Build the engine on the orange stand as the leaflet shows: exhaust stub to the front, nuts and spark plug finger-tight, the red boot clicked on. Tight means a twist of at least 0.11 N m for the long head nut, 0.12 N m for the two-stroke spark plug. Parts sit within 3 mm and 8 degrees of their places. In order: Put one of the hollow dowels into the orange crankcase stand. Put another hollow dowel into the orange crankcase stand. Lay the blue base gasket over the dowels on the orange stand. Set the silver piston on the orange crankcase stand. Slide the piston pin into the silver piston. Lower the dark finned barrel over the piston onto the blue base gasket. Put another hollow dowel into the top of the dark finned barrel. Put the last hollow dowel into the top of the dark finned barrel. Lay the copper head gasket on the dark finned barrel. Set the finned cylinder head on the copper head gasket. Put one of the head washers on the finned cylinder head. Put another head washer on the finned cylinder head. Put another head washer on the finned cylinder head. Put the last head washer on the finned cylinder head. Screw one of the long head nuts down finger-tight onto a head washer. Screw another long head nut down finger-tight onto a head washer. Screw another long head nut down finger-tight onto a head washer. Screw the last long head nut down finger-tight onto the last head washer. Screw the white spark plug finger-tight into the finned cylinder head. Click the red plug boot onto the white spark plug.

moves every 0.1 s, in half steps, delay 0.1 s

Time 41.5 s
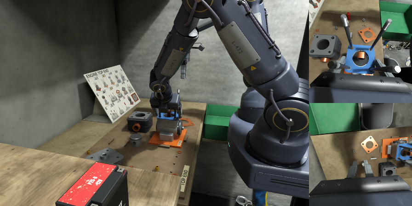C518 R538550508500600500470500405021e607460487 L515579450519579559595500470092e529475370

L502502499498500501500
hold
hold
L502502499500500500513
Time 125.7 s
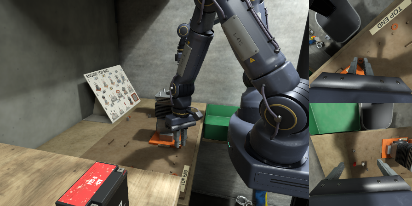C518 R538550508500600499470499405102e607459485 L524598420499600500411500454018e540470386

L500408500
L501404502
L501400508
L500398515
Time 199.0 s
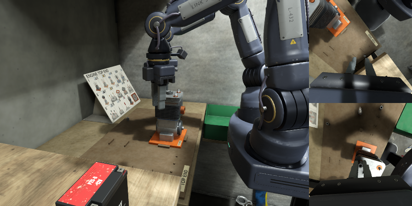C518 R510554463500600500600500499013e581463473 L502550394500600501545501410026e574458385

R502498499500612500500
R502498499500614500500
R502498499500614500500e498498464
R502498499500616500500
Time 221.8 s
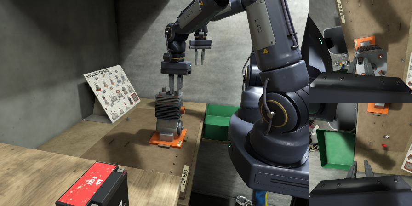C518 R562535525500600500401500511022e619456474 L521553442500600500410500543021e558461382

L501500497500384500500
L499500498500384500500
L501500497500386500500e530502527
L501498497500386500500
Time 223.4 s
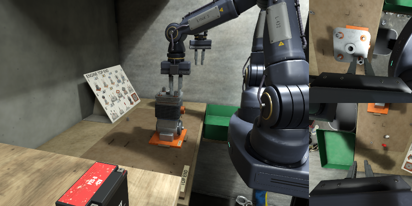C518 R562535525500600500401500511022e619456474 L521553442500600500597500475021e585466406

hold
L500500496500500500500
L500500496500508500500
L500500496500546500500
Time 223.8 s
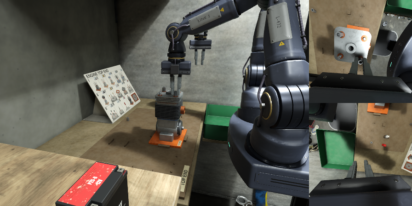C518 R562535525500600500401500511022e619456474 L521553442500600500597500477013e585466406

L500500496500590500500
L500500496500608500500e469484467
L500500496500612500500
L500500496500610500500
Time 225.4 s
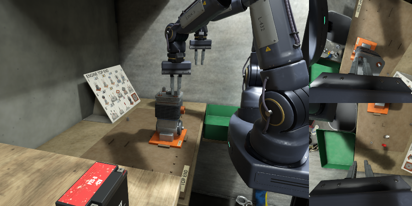C518 R562535525500600500401500511022e619456474 L521553442500600500404500528013e559461382

L500500496500612500500
L500500496500614500500
L500500496501612502500e481506486
L500500496501610502500
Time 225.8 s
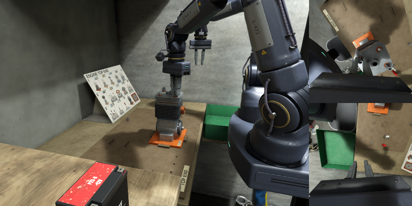C518 R562535525500600500401500511022e619456474 L521553442500600500449500586013e554462379

L500500496501610502500
L500500496500614500500
L500500496500614500500
L500500496500614500500
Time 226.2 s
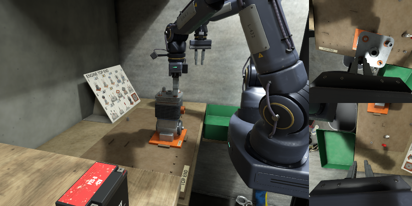C518 R562535525500600500401500511022e619456474 L521554442500600500529500596013e550463376

L500500496500604500510e483506490
L500500496500564500508
L500500496500524500500
hold
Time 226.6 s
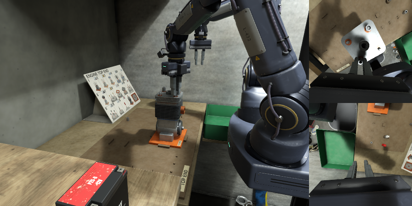C518 R562535525500600500401500511022e619456474 L521554442500600500584500554013e546465374

hold
L502498499
hold
hold
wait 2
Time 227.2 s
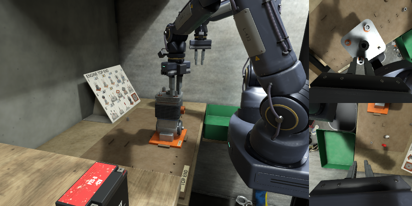C518 R562535525500600500401500511022e619456474 L521554442500600500585500553021e546465374

L501500497500452500500
L501500497500402500500
L504498499501384502500
L504498499501384502500
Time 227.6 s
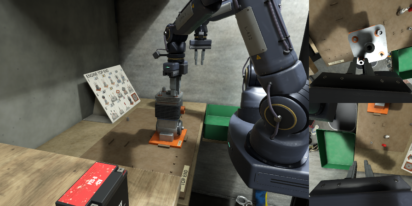C518 R562535525500600500401500511022e619456474 L521554442500600500553500585021e547464375

L501498497500384500500e526490517
L499498498500382500500
L502498499500384500500
L503500497500384500500
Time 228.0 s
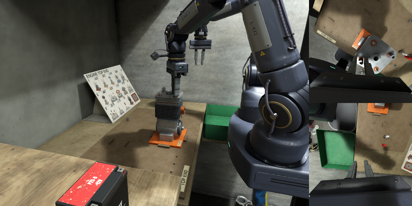C518 R562535525500600500401500511022e619456474 L521554442500600500458500591021e554462379

L501500497500386500500
L502498499500382500500e528496521
L502498499500384500500
L501498497500384500500
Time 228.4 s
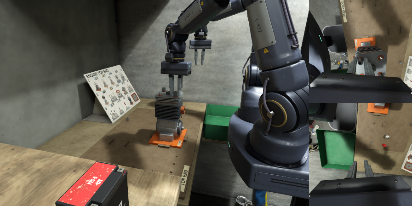C518 R562535525500600500401500511022e619456474 L521554442500600500407500537021e558461382

L501500497500384500500
L501500497500384500500e531498524
L501498497500384500500
L502498499500382500500
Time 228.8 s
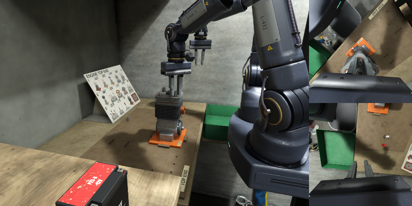C518 R562535525500600500401500511022e619456474 L521554442500600500412500452021e564460386

L501500497500384500500
L501500497500386500500e533504528
L503498497500386500500
L501498497500384500500
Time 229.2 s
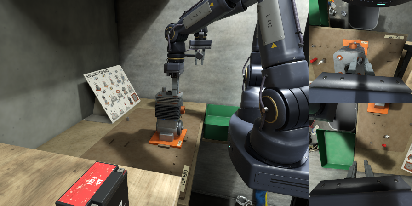C518 R562535525500600500401500511022e619456474 L521554442500600500479500402021e570461392

L501500497500382500500
L501500497500386500500e539512538
L501498497500386500500
L502498499501390502479
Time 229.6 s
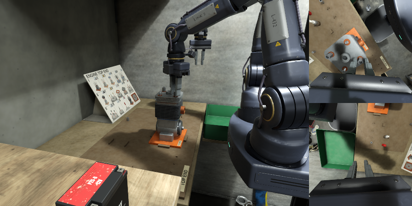C518 R562535525500600500401500511022e619456474 L521554442500600500562500422021e578463399

L501498497501434502500
L503500497500476500500
hold
L501500497
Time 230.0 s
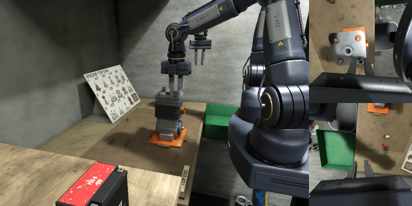C518 R562535525500600500401500511022e619456474 L521554442500600500588500453021e583465404

hold
L501498497
hold
L501498497500508500500
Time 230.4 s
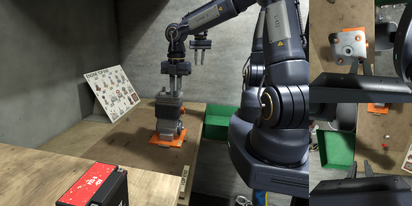C518 R562535525500600500401500511022e619456474 L521554442500600500588500453013e583465404

L501498497500548500500
L501498497500592500500
L501498497500612500500
L503498497500616500500e467488466
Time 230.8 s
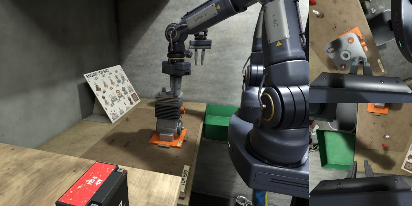C518 R562535525500600500401500511022e619456474 L521554442500600500558500418013e579463400

L503498497500614500500
L503498497500616500500
L503498497500618500500
L502498495500616500500e470496473
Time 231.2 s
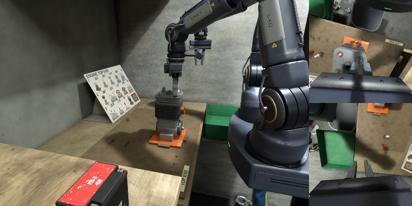C518 R562535525500600500401500511022e619456474 L521554442500600500474500403013e572461393

L502498495500616500500
L502498495500616500500
L502498495500616500500
L502498495500614500500
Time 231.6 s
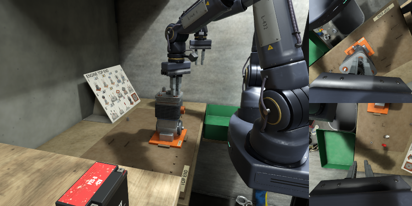C518 R562535525500600500401500511022e619456474 L521554442500600501409500458013e565460387

L501498493500614500500e476502484
L501498493498616501500
L500498494498614501500
L500498494498618501500
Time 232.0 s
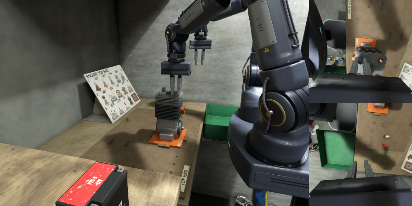C518 R562535525500600500401500511022e619456474 L521554442500600501410500543013e559461382

L500498494500614500500
L500498494500614500500
L500498494500616500500
L500498496500616500500e480506489
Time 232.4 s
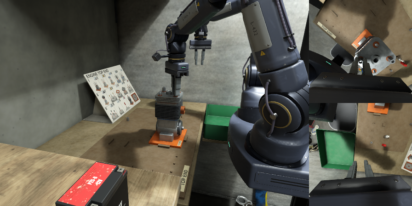C518 R562535525500600500401500511022e619456474 L521554442500600500474500597013e553462378

L499498496500616500500
L499498496500618500500
L499498496501618502500
L499498496501606502510
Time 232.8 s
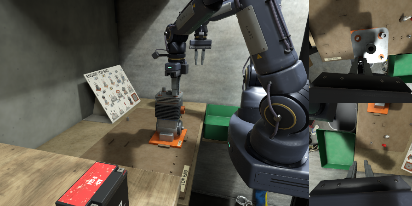C518 R562535525500600500401500511022e619456474 L521554442500600500558500581013e548464375

L499498496500566500508
L499498498500524500500
hold
hold
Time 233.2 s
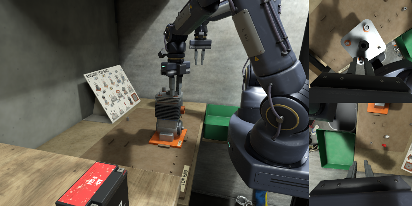C518 R562535525500600500401500511022e619456474 L521554442500600500586500552021e545465373

L503500497
hold
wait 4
L501498497500452500500
L501498497500404500500e525490514
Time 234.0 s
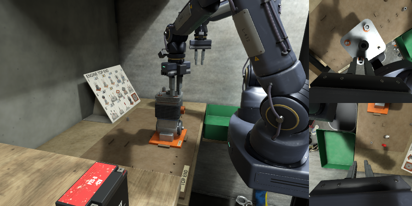C518 R562535525500600500401500511022e619456474 L521554442500600500583500556021e545465373

L502498499501386502500
L502498499501382502500
L501498497500384500500
L501500497500384500500
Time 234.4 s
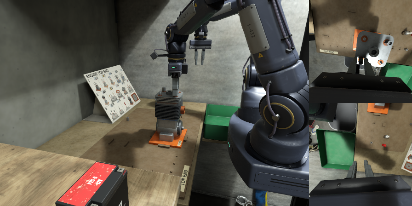C518 R562535525500600500401500511022e619456474 L521554442500600500512500599021e550463376

L501500497500386500500
L504498499500384500500e527494519
L502498499500386500500
L501498497500384500500
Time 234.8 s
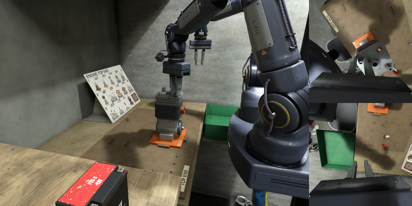C518 R562535525500600500401500511022e619456474 L521554442500600500433500574021e555462379

L501500497500384500500
L501500497500384500500e529496523
L501500497500386500500
L502498499500386500500
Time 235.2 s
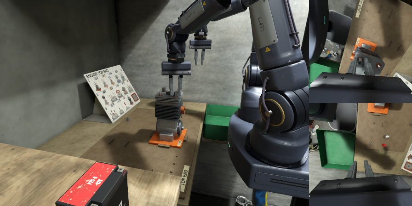C518 R562535525500600500401500511022e619456474 L521554442500600500401500485021e562460385

L501498497500384500500
L501498497500382500500e532500526
L503500497500384500500
L502498499500382500500
